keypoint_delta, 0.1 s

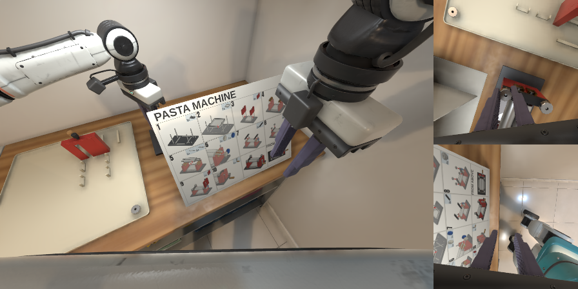R 136 263 158, 0 100 0, 33 0 -94, 37. L -203 377 358, 0 100 0, -80 0 60, 24. Base. Camera 493, 0 80 61, 100 0 0

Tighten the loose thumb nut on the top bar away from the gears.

R500500500 L500499501488500509512500491 B500500500
